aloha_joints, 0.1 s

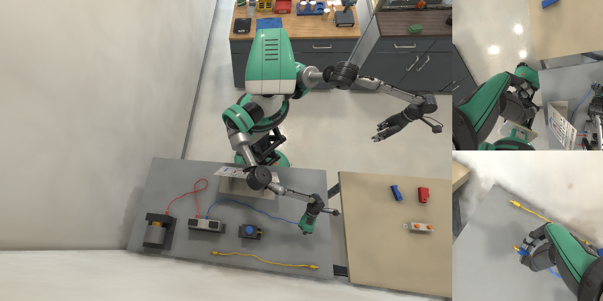R joints 88 24 -117 66 61 -75 115, 607 -227 61, 1 0 -100, 49 -87 0, 11, tips 15 31 125, 24 57 126, 6 57 125, -10 40 59, -21 40 54. L joints 137 -5 147 62 -140 -100 48, 507 231 408, -30 -82 -49, -8 -49 87, 29, tips 15 -25 125, 24 -69 126, 7 -69 126, -10 -40 66, -21 -39 59. Torso joints 356. Base. Camera 500 -535 1355, -39 18 -90, 62 77 -11
[2.399, -0.087, 2.574, 1.084, -2.444, -1.752, 0.831, 0.30, 0.015, -0.025, 0.125, 0.024, -0.069, 0.126, 0.007, -0.069, 0.126, -0.010, -0.040, 0.066, -0.021, -0.039, 0.059, 1.543, 0.412, -2.039, 1.146, 1.066, -1.301, 2.015, 0.11, 0.015, 0.031, 0.125, 0.024, 0.057, 0.126, 0.006, 0.057, 0.125, -0.010, 0.040, 0.059, -0.021, 0.040, 0.054, 0.356, 0.000, 0.000, 0.000]

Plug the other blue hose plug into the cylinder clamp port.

[2.397, -0.088, 2.575, 1.090, -2.443, -1.747, 0.828, 0.30, 0.015, -0.025, 0.125, 0.024, -0.069, 0.126, 0.007, -0.069, 0.126, -0.010, -0.040, 0.065, -0.021, -0.039, 0.059, 1.582, 0.445, -2.050, 1.193, 1.095, -1.292, 1.996, 0.00, 0.018, 0.055, 0.117, 0.021, 0.046, 0.122, 0.006, 0.046, 0.120, -0.010, 0.040, 0.058, -0.021, 0.040, 0.052, 0.358, 0.000, 0.000, 0.000]
